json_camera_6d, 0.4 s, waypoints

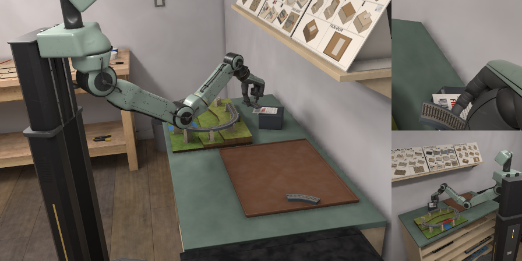R 270 -138 2043, 8 90 43, 80 -31 51, 13, tips 20 34 149, 21 78 150, 8 53 77, -13 51 68. Base. Camera 876, -6 -91 -42
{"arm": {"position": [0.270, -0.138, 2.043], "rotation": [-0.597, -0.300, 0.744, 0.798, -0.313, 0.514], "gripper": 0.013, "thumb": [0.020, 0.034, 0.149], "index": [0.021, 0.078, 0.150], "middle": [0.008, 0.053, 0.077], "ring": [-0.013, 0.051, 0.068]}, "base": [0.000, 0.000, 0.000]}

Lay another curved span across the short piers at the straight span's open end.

{"arm": {"position": [0.188, -0.182, 2.155], "rotation": [-0.517, -0.330, 0.790, 0.852, -0.284, 0.439], "gripper": 0.000, "thumb": [0.021, 0.046, 0.146], "index": [0.023, 0.067, 0.147], "middle": [0.008, 0.053, 0.077], "ring": [-0.013, 0.051, 0.068]}, "base": [0.000, 0.000, 0.000]}
